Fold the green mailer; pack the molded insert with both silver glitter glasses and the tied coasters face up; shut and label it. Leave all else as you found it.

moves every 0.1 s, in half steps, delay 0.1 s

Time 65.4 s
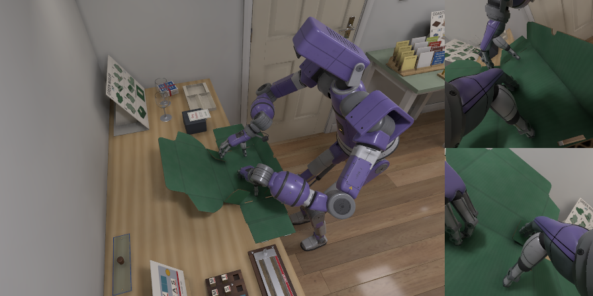C546 R504743475484599495403483482096t515488623i522607624m504606625r487607622e550712556 L521748436498600502538503407096t516511623i521399625m505401624r488398622e595714385

hold
Ri500502499
hold
R499502498e515520492
Ri499504499e532542482
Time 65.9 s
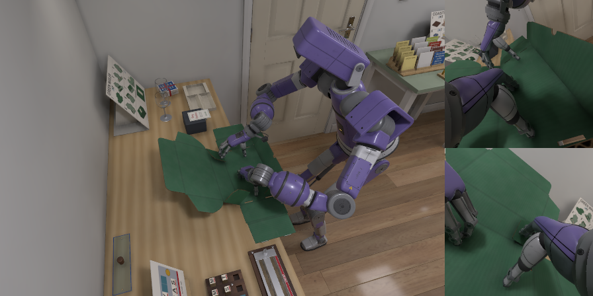C546 R504743475484599495403483482096t515488623i521604625m504606625r487607622e550712556 L521748436498600502538503407096t516511623i521399625m505401624r488398622e595714385

Ri500505498e544554475
Re548554469
Re549552463
Ri500501500e553550458
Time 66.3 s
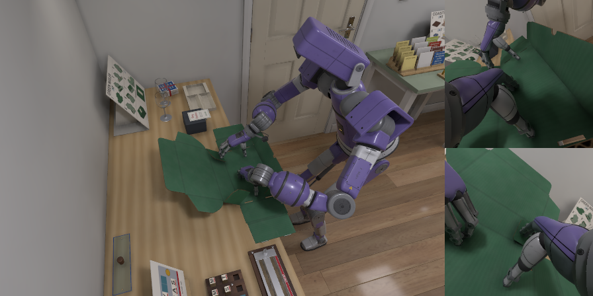C546 R504743475484599494403484482096t515488623i521608623m504606625r487607622e558722551 L521748436498600502538503407096t516511623i521399625m505401624r488398622e595714385

Re543538464
Ri500499500
Ri500498501
hold
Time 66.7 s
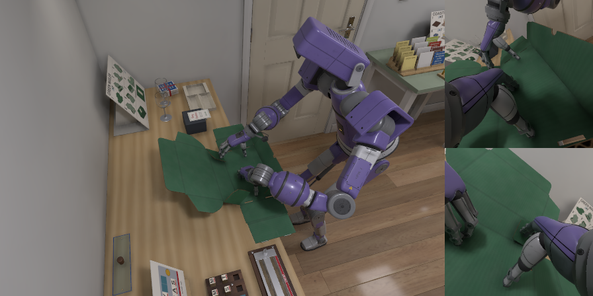C546 R504743475484599494403484482096t515488623i521609623m504606625r487607622e566730545 L521748436498600502538503407096t516511623i521399625m505401624r488398622e595714385

hold
R504480516494512492500i500498501
R511460530485522486500
R513454537480528482500
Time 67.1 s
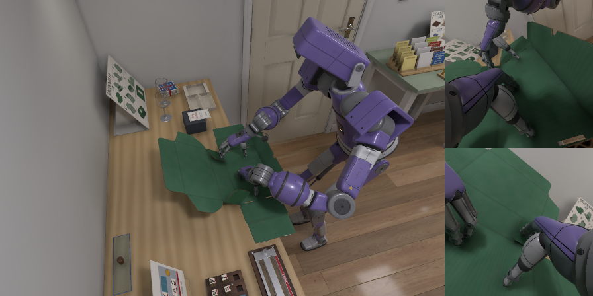C546 R504743476484599494403484483096t515488623i521607624m504606625r487607622e566730545 L521748436498600502538503407096t516511623i521399625m505401624r488398622e595714385

R509464536480528480500
R501474535483528479500
R496480538483528479500
R489480542482528481500
